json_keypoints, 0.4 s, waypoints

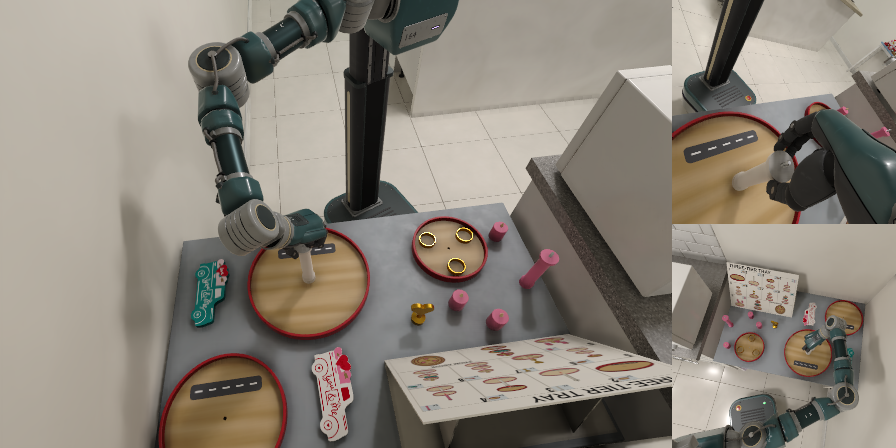R 394 -483 928, -1 1 -100, -29 96 1, 32, tips 14 21 125, 24 67 125, 6 68 125, -10 43 56, -22 42 50. Base. Camera 791 -611 1579, -51 27 -81, 50 87 -3
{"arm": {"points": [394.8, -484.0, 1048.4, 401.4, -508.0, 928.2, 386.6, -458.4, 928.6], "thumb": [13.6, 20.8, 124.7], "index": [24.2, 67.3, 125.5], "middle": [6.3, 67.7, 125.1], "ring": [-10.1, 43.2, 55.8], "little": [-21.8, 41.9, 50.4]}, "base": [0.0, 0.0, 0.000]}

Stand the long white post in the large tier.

{"arm": {"points": [393.4, -481.8, 1049.7, 409.3, -504.2, 929.6, 377.3, -458.4, 929.8], "thumb": [12.9, 19.1, 124.8], "index": [23.8, 69.6, 125.7], "middle": [6.3, 69.7, 125.4], "ring": [-10.2, 43.4, 55.6], "little": [-21.4, 41.9, 50.4]}, "base": [0.3, -0.8, -0.001]}
